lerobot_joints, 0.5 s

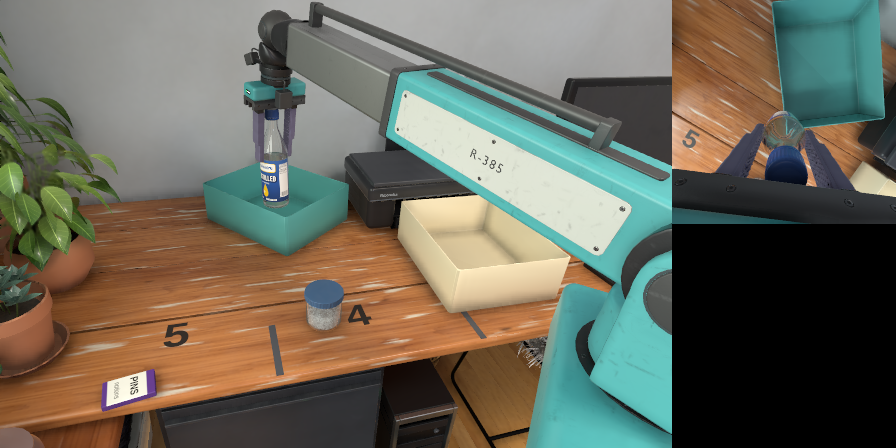R joints 23 100 258 0 -92 -1, 792 -308 288, 12 -4 -99, -36 -93 0, 64. Torso joints 645. Camera 196 428 622, 43 -76 -49, -86 -51 3
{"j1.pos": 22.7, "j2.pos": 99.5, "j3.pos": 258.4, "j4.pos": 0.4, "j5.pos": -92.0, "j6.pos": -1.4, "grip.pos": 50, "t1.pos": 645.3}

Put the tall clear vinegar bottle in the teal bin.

{"j1.pos": 27.4, "j2.pos": 96.7, "j3.pos": 335.2, "j4.pos": -0.1, "j5.pos": -88.8, "j6.pos": 0.0, "grip.pos": 45, "t1.pos": 645.5}
